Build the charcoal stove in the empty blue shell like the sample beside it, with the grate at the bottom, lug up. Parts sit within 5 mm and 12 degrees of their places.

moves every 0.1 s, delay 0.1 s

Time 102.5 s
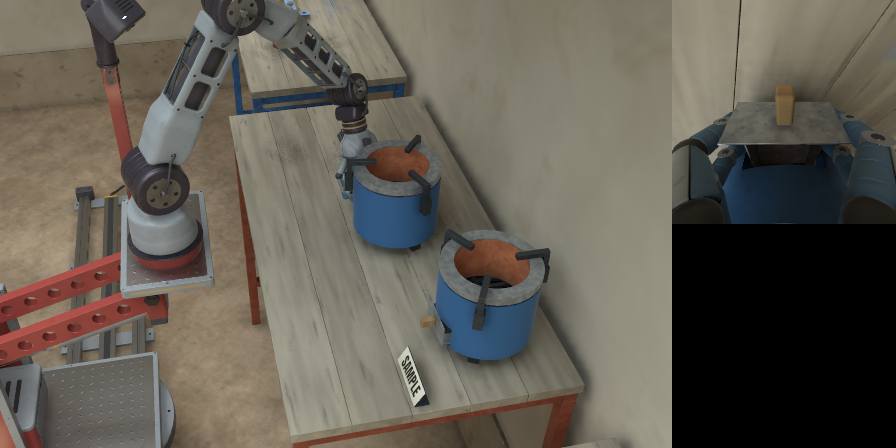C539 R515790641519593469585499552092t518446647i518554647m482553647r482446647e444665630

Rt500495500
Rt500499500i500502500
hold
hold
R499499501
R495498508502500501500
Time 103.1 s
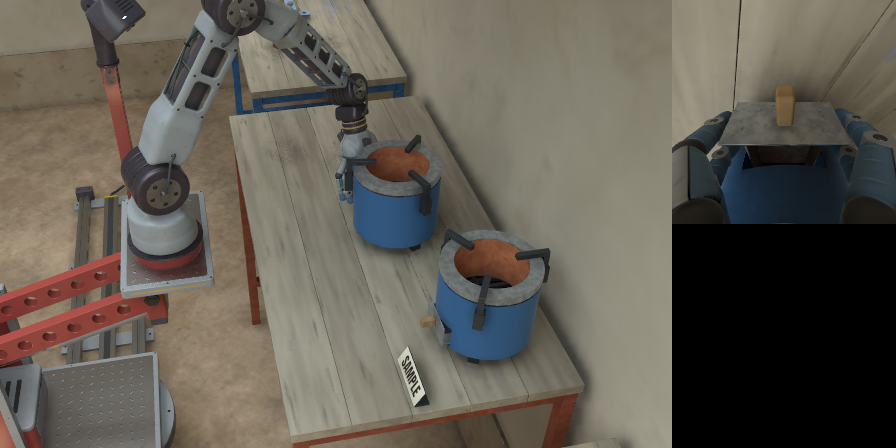C539 R515790641519593469585499552108t518438647i518562647m482563647r482438647e444665630

R491497516503501502500
R486496523503501503500
R484495527503501503500t500503500i500499500m500499500r500501500
R485495525i500497500m500496500r500503500
R488497520t500508501i500489502m500490502r500510502
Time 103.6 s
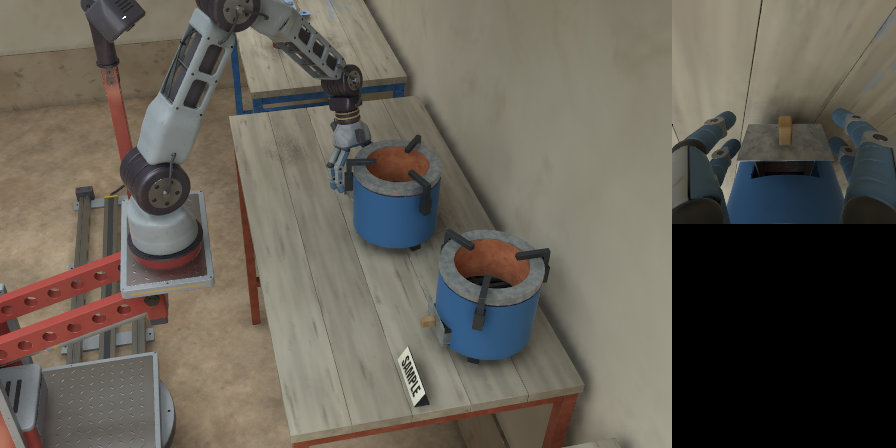C539 R509788651516595473586500551106t518439647i518562647m482562647r482438647e441664632

R493499511t501500500i500499500m500500499r500501500
Rt500499500i500499500m500499500r500501500
R500500500t500509500i500485500m500485500r500515500
Rt500499499i500501499m500500499r500499499
Rt500500499i500501499m500501499r500499499
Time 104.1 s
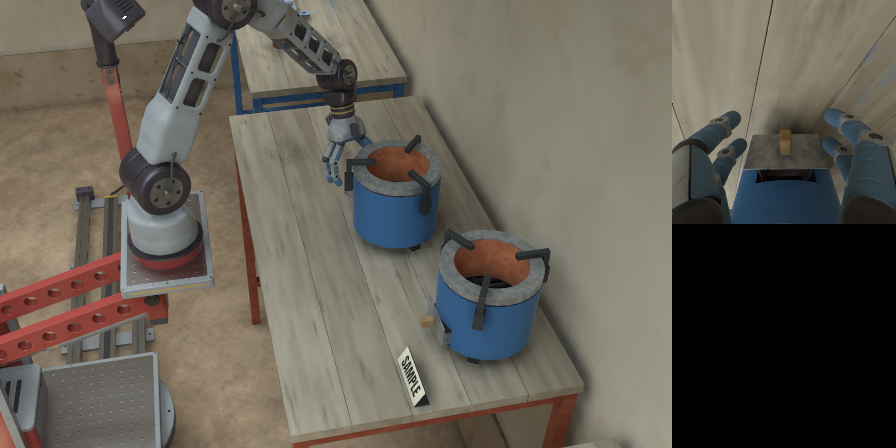C539 R506788655515595473586500551087t519447647i518550648m482551648r482449648e439664634

Rt500501500i500502499m500502499r500498499
Ri500496499m500496499r500503499
Rt500506500m500495500r500504500
Rt500505500i500496500m500496500r500505500
Rt500509500i500486500m500486500r500514500
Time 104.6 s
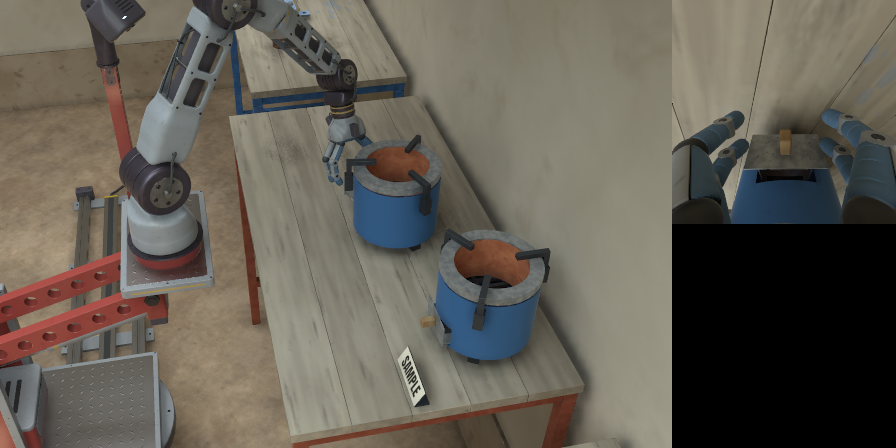C539 R506788655515595473586500551086t519448647i518551646m482551646r482448646e439664634

Rt500498500i500498500m500499500r500501500
Rt500499500m500502500r500499500
Ri500505500m500505500
R501500499i500499500m500498500r500502500
R503501496t500504500
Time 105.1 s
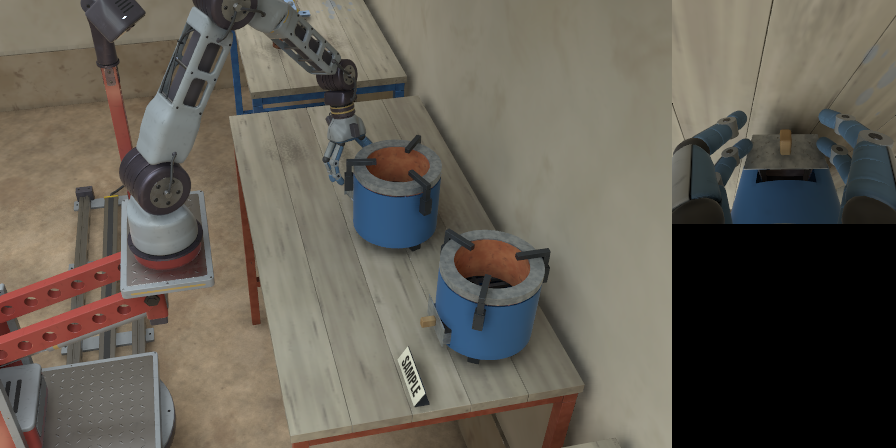C539 R506788655515595473586500551080t519451647i518547646m482548647r482453647e439664634

R505502492t500504500i500494500m500495500r500505500
R507502489t500514499i500481498m500482498r500518498
R508501487t500501500i500499500m500499500r500502500
R509500486t500499500r500497500
R508500485i500508501m500508501r500491501
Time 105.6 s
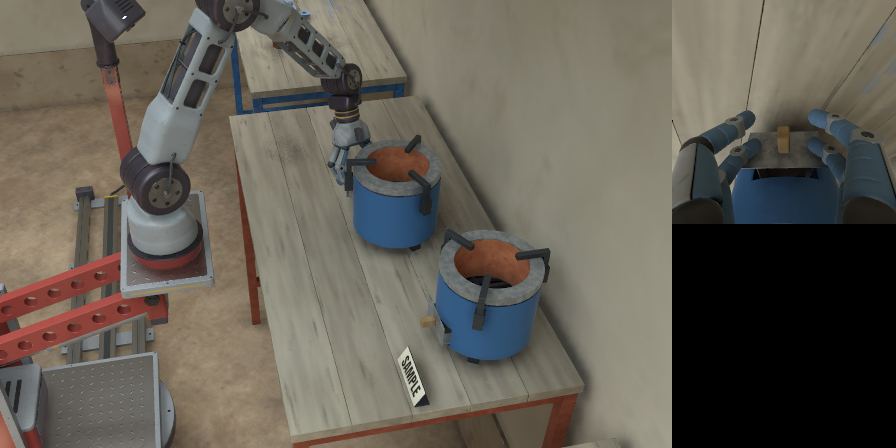C539 R509789650515595473586500551062t519459647i518538646m482538646r482463646e441664633

R507500487m500506500r500494500
R506500489r500496500
R506499491
R505499492
hold
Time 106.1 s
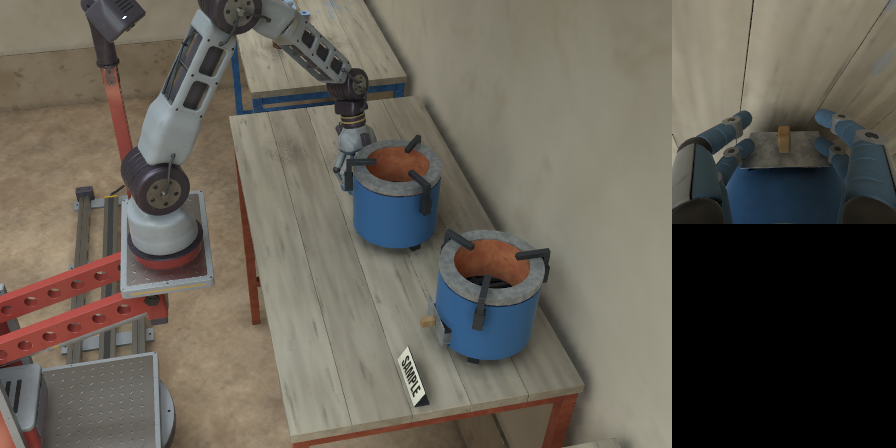C539 R512789644515595473586500551070t519457647i518543647m482545646r482455647e442664630

Rm500500501
R500500500m500499500r500501500
Rm500498500r500502500
R500499501
R497495505
R495488509m500499500
R495473507
